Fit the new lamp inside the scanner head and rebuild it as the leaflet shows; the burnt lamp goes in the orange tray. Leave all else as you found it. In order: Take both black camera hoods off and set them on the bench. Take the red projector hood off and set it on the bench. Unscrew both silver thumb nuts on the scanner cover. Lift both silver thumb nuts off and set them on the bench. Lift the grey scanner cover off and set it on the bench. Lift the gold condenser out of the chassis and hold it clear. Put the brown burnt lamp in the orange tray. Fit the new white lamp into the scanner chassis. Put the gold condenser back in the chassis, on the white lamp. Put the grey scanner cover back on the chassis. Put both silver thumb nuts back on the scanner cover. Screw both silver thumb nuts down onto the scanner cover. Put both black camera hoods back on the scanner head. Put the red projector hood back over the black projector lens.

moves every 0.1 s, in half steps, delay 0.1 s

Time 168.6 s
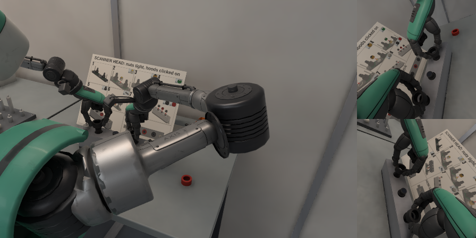C530 R472619435500600499461500592024t514527624i524568626m506565625r490543556l478542551e529551346 L438620449500600500408500461025t515475624i524435626m506435624r490457556l478459551e336548422

R499530498 L499528498
R499532498 L500532500t503473491m500511496
R499530498 L500530500t503472491i498516495
R499530498 L497528499t504468488i498517494m500513495
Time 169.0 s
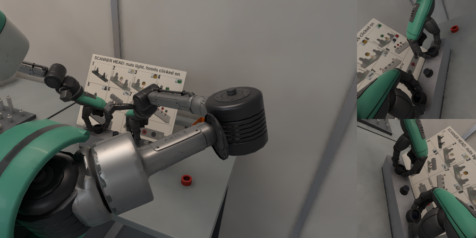C530 R472624435500600501461499592024t514527624i524567625m505565625r490543556l478542551e529553347 L438624449501600501408501461025t514475624i524435625m506435624r490457556l478459551e337550423

Rt505535486i498482494 Lt505465486i497519494m500515494
Lm500515494
hold
R499524498 L498520501
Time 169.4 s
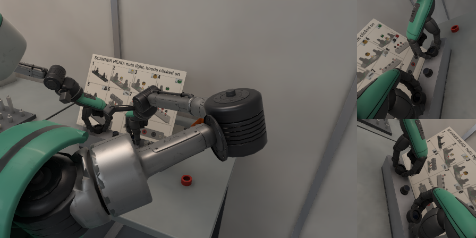C530 R472624435500600502461498592024t513527624i524567625m505565624r490543556l478542551e529553347 L438625449501600501408501461024t514475624i524436625m506435624r490457556l478459551e336551423

R501512497 L498512501
R501502497 L498502501
R499496498 L498494501
R499490498 L497490499
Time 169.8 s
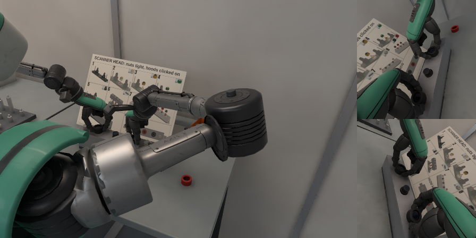C530 R472624435500600501461499592024t513527624i525567625m505565624r490543556l478542551e529553346 L438624449501600500408501461024t514474624i524435626m506435624r490457556l478459551e336551423

L499490498
hold
hold
R499496498t502518495i498491498m500492497 L499496498t502482495i498510497m500508497
R499500498t501500500i500499500m500499500 L499500498t500499500i500501500m500501500
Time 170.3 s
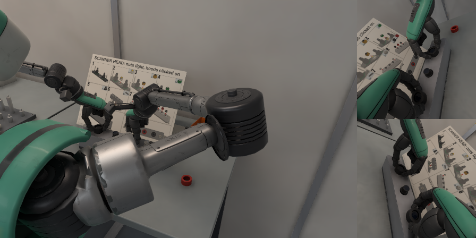C530 R473624435500600500461500592024t514527624i525567625m505565625r490543556l478542551e529553346 L438624449500600500408500461025t514474624i524435626m506435625r490457556l478459551e336551423

Rt500499500i500501500m500501500 Lt500501500i500499500m500499500
Rt500499500i500501500m500501500 Lt500501500i500498500m500498500
Rt500499500i500502500m500502500 Lt500501500i500498500m500498500
R499498498t500498500i500502500m500502500 L499498498t500502500i500498500m500498500
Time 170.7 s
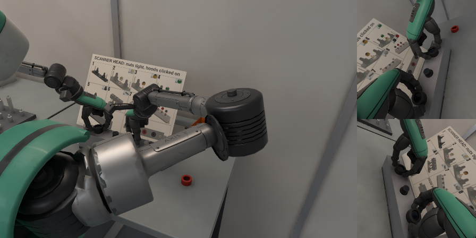C530 R473623435500600500461500592029t513524625i525570626m505567625r490543556l478542551e529553346 L438624449500600500408500461030t514477624i525432626m506432625r490457556l478459551e336551423

R499486498t501492500i499508500m500509500r500500503l500499501 L499486498t501507500i499491500m500492500r500500503l500500502e499488496
R503470497m501510500r500499504l501497503 L494468500i499491499m500490500r500501503l500501503
R524456486i499504500m501506500r500498507l501498505 L469450497m500494500r500502507l501502506
R549454472 L439442494t500501500
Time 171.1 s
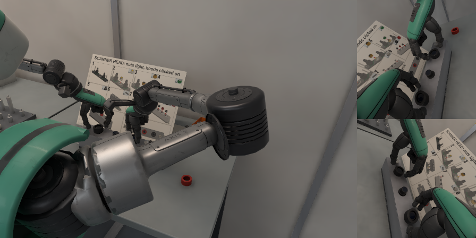C530 R474618434500600500461500592045t514517625i524577626m506577625r490541560l479539554e530552344 L436618449500600500408500461045t515483624i524423625m506423625r490459560l478460555e333548421

R573470458t501500500r500500503l500500502 L410452491r500500504l500500503
R586492450r500500502l500500502 L393472491r500500502l500500502
R591514448r500500502 L384484491r500500502l500500502
R592526450l500500502e519526423 L387486492i500501500
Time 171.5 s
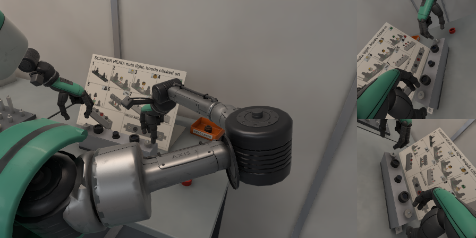C530 R491616425500600501461499592045t515517625i524577626m506577625r490541564l479539558e535556327 L415611447501600500408501460046t515483624i524423625m506423625r490459565l478461559e313554410

R586540452r500500502l500500502e512524433 L400488493r500501501
R581550455 L420490493
R575564457 L453496495
R570570461 L482498499
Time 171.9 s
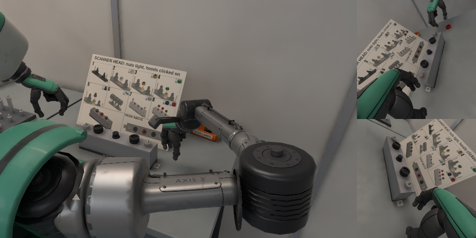C530 R507625415500600501461499592045t515517625i524577626m506577625r490541566l478539559e537562314 L399609446501600500408501460045t515483624i524423625m506423625r490460566l478461559e302562399

R560564467 L498500501
R548550474
R527528487
R509510494
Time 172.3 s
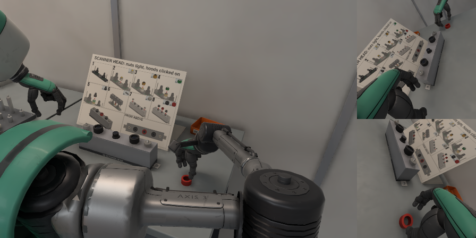C530 R517636410500600501461500592045t515517625i524577626m506577625r490541566l478539560e537566308 L399609446500600500408500461045t515483624i524423625m506423625r490460566l478461559e302562399

R500500500
hold
R500502500
R497512499
R495526498t500503500i500496500m500497500
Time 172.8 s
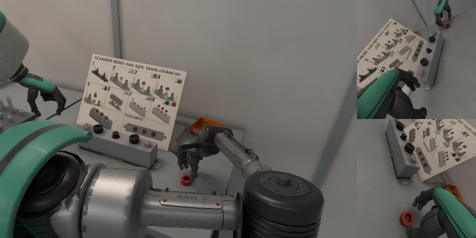C530 R517637410500600501461500592045t515517625i524577626m506577625r490541566l478539560e537566309 L399609446500600500408500461045t515483624i524423625m506423625r490460566l478461559e302562399

R497534497498500501500t500505500i500494500m500495500
R499532498t500505500i500494500m500495500
R500520500t500505500i500493500m500495500
Rt500505500i500493500m500495500
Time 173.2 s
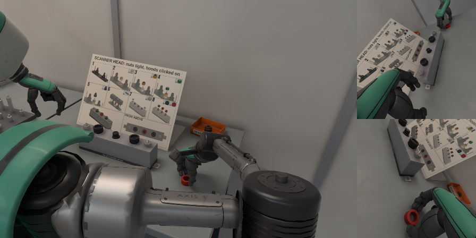C530 R517642410500600500461500592036t515521625i524571626m506572625r490541566l478539560e537567310 L399609446500600500408500461045t515483624i524423625m506423625r490460566l478461559e302562399

Rt500505500i500493500m500495500
Rt500500499i500498500m500495500
R500500500i499499499m500495500
Rm500495500
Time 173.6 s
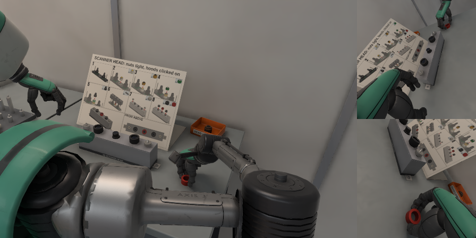C530 R517643410500600500461500592029t515522625i524567626m506566626r490541566l478539560e537567311 L399609446500600500408500461045t515483624i524423625m506423625r490460566l478461559e302562399

Rt501510499i499493499m500498499r500500499
Rt502524495i499487497m500493497r500500497l501500498
Rt502529492i498485496m499490495
R500492500t502526492i498485495r500500497l501501497
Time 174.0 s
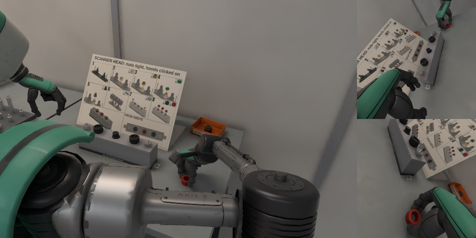C530 R517643410500600500461500592026t515524624i524565626m506564625r490541564l479539558e537567311 L399609446500600500408500461045t515483624i524423625m506423625r490460566l478461559e302562399

R496480501t502527492i497484495m499488495r500500497
R482456509t503528491i497483495l500500498
R464434519m500488495r499500497l500500498e501476513
R447422528t503529490l500500498e500470522
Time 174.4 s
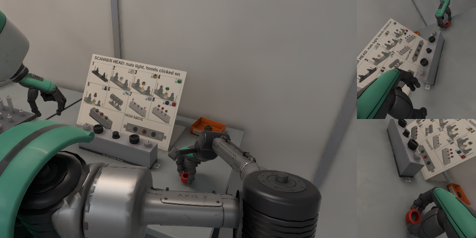C530 R515637411500600500461500592025t514524624i524565626m505564625r490541561l479540556e537565311 L399609446500600500408500461045t515483624i524423625m506423625r490460566l478461559e302562399

R436422534t503530490i498483494m500487495r500500497l500501498
R438432534i497482493m500487494r500501497l500501498
R444440531t503531489m500486494l500501498
R445446529t504532489i497482494l500501498
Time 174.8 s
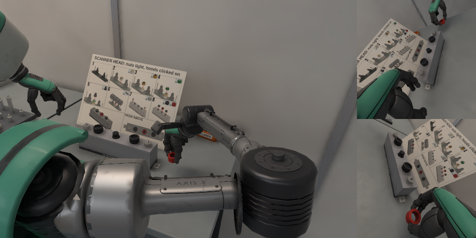C530 R503623417500600500461500592025t514524624i524564626m506564625r490541558l478541553e537560318 L399609446500600500408500461045t515483624i524423625m506423625r490460566l478461559e302562399

R441452530t504533488r500501499
R427464538e486464562
R410476549t505534487i496481493m499485493r500501499e480464579
R399484554e471462589
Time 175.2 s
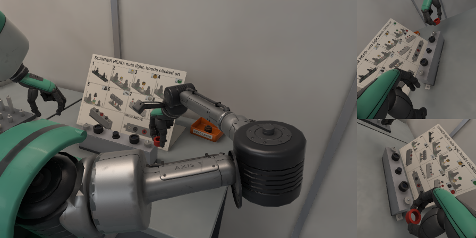C530 R489614425500600499461501592024t514525624i525564626m507564625r490542556l478542551e534553331 L399609446500600500408500461045t515483624i524423625m506423625r490460566l478461559e302561399

R395488555t505536486i496480493m499484493e464468592
R397484554e455468591
R398486552e449474587 Le499494498
R411484547e450476574
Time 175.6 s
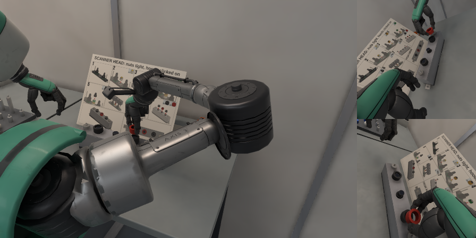C530 R468611436500600499461501592024t514525624i525564626m506564625r490542556l478542551e525547350 L399609446500600500408500461045t515483624i524423625m506423625r490460566l478461559e302562399

R429488537
R459494521503500501500
hold
hold
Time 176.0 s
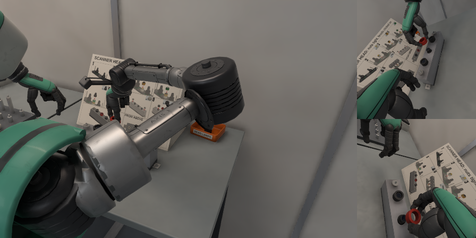C530 R455609443500600499461500592024t514525624i525564626m506564625r490542556l478542551e519545358 L399609446500600500408500461045t515483624i524423625m506423625r490460566l478461559e302561398

R502500499
R500502500
R498518501
R500534500
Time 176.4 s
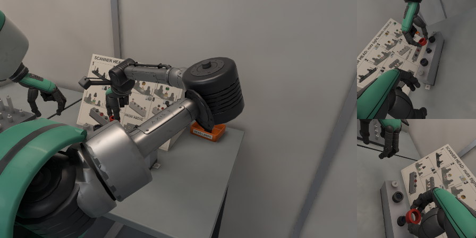C530 R455609443500600500461500592024t514525624i525564626m506564625r490542556l478542551e519545357 L399609446500600500408500461045t515483624i524423625m506423625r490460566l478461559e302561398

R499544498
R499544498t506536486i495479492
R499536498
R500528500
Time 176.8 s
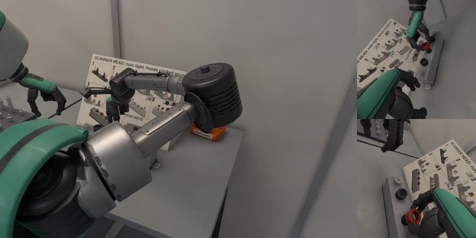C530 R455618443500600500461500592024t515525624i524565626m506564625r490542556l478542551e519549359 L399609446500600500408500461045t515483624i524423625m506423625r490460566l478461559e302561398

R500524500
R500528500e498504505
R500530500
R500530500
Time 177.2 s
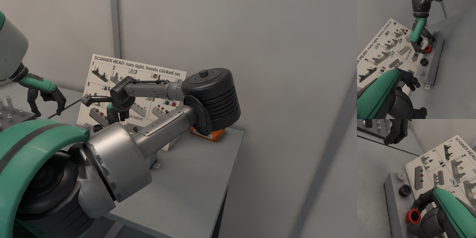C530 R455623443499600500461500592024t516525625i524565626m506564625r490542556l478542551e519550360 L399609446500600500408500461045t515483624i524423625m506423625r490460566l478461559e302561399

R501530497499500498500
Rt503536486
hold
hold
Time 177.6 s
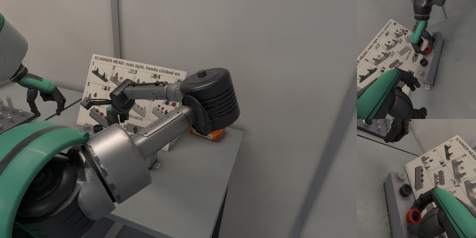C530 R455624443500600502461498592024t515524625i523564626m506563624r490542556l478542551e519550361 L399609445500600500408500461045t515483624i524423625m506423625r490460566l478461559e302561399

R503514497
R503500497
R502494499
R502490499
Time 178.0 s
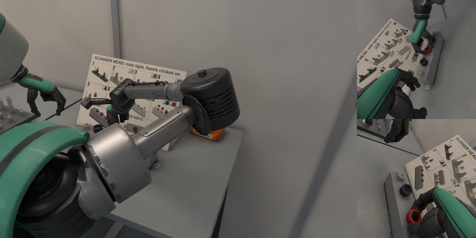C530 R455623443500600501461499592024t515524625i523564626m506563625r490542556l478542551e519550360 L399609446500600500408500461045t515483624i524423625m506423625r490460566l478461559e302562399

hold
hold
hold
R500494500
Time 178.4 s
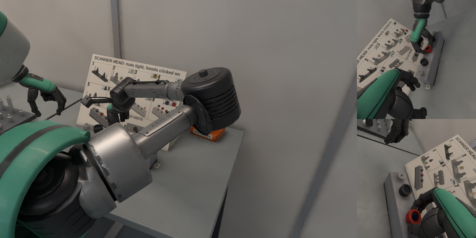C530 R455623443500600500461500592025t515524625i523564626m506563625r490542556l478542551e519550360 L399609446500600500408500461045t515483624i524423625m506423625r490460566l478461559e302561399

Rt503528491i498485495m500488495
R499498498t501510498i499495499m500496499
R499502498t500499500i500501500m500501500
R499504498t500499500i500501500m500501500
Rt500499500i500502500m500502500
Rt500499500m500502500
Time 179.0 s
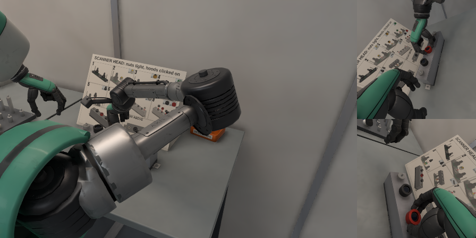C530 R455623443500600501461499592029t515521625i524566626m506565625r490542556l478542551e519550360 L399609446500600500408500461045t515483624i524423625m506423625r490460566l478461559e302561399

R500498500t500496499i499506499m500506499r500499501l500499501
R500484500t500492499i500510499m500511500r500497503l500499504
R503468497t500495499r500498506l500499503
R520452481t500499500l501499505e514478471
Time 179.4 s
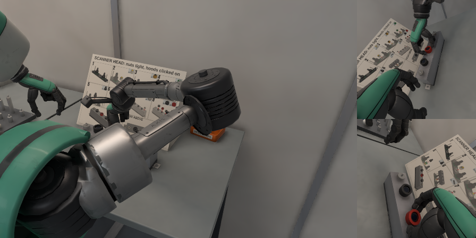C530 R455622443500600500461500592039t515517624i523572625m506572625r490541557l478541553e519550360 L399609446500600500408500461045t515483624i524423625m506423625r490460566l478461559e302561399

R542448464r500500503l501499504e529476448
R563460447r500500502l501499504
R575482435r500500502l500500502
R583490432r500500502l500500502
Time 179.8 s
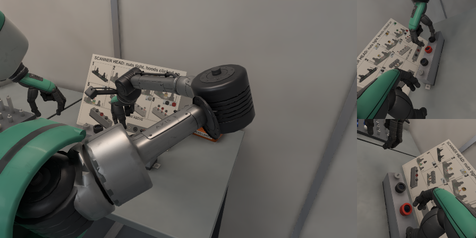C530 R462613436500600501461499592046t515516624i524577625m506577625r490540563l479539558e525546350 L399609446500600500408500461045t515483624i524423625m506423625r490460566l478461559e302561399

R583490432r500500502l500500501
R582492430r500500502e534526398
R582492430e525528397
R582490430e518534396
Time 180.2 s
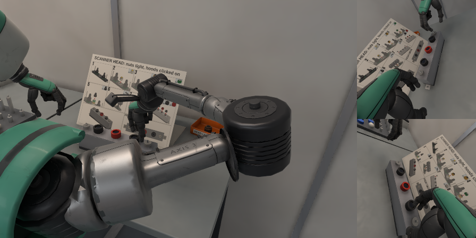C530 R481611421500600501461499592046t515516624i524577625m506577625r490540566l479539560e535553324 L399609446500600500408500461045t515483624i524423625m506423625r490460566l478461559e302561398

R578492432
R569492440
R555494454
R531496475
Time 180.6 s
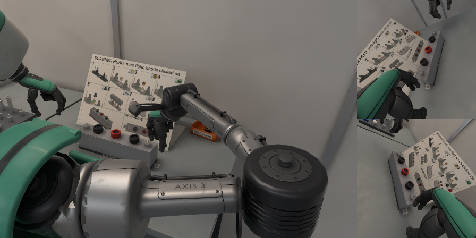C530 R496609408500600501461499592046t515516624i524577625m506577625r490540566l479539560e536561306 L399609446500600500408500461045t515483624i524423625m506423625r490460566l478461559e302561398

R511500491
hold
hold
hold
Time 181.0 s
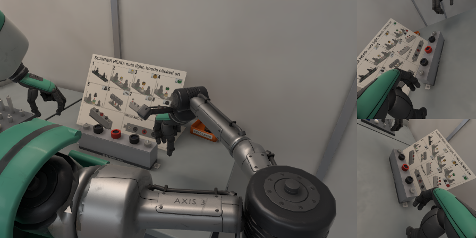C530 R498609406500600501461499592046t515516624i524577625m506577625r490540566l479539560e536562305 L399609446500600500408500461045t515483624i524423625m506423625r490460566l478461559e302561398

hold
hold
hold
hold
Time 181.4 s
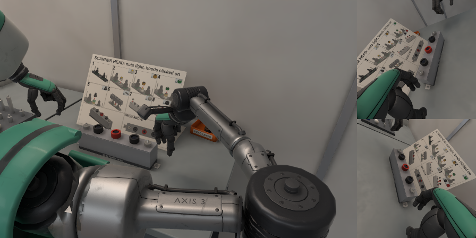C530 R499609406500600501461499592046t515516624i524577625m506577625r490540566l479539560e536562305 L399609446500600500408500461045t515483624i524423625m506423625r490460566l478461559e302561399

hold
hold
hold
hold
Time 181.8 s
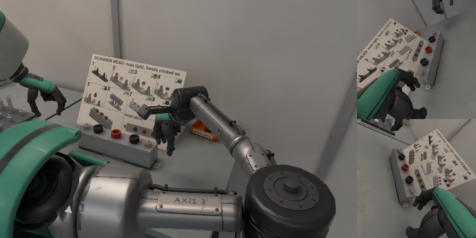C530 R499609406500600501461500592046t515516624i524577625m506577625r490540566l479539560e536562305 L399609446500600500408500461045t515483624i524423625m506423625r490460566l478461559e302561399

done
